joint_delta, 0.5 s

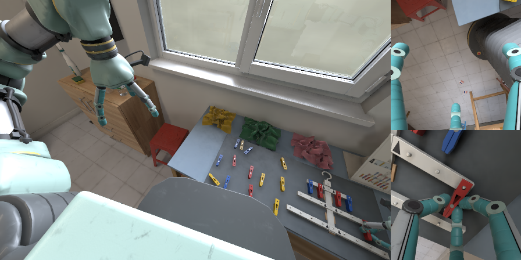R joints 63 84 -103 75 -90 60 -110, 311 -631 27, 2 9 -100, -21 -97 -9, 12, tips 0 -18 147, 10 8 144, -9 7 144. L joints 108 62 -72 125 -120 145 -79, 340 298 419, 0 0 -100, 0 -100 0, 142, tips 0 82 147, 71 -41 147, -71 -41 147. Torso joints 388. Base. Camera 98 20 679, 62 18 -76, 28 -96 0

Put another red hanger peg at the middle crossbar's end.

R498499500501500496503488t500512494i503495500m498492499 B500500500
